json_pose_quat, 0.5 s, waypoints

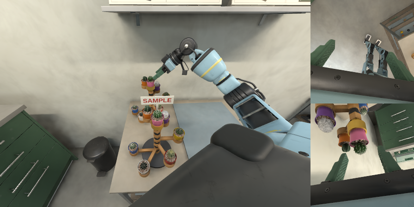R 619 -349 337, 51 50 -70, -70 71 0, 64. L 334 396 420, 0 0 -100, 26 -97 0, 110. Base. Head -32 40. Camera 150 -45 590, 65 -41 -64, -53 -85 0
{"right": {"position": [0.619, -0.349, 0.337], "rotation": [0.357, -0.352, 0.853, 0.144], "gripper": 0.064}, "left": {"position": [0.334, 0.396, 0.420], "rotation": [0.001, 0.991, 0.131, 0.001], "gripper": 0.110}, "base": [0.000, 0.000, 0.000], "head": [-0.559, 0.698]}

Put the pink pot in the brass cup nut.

{"right": {"position": [0.510, -0.379, 0.351], "rotation": [0.356, -0.352, 0.853, 0.145]}}
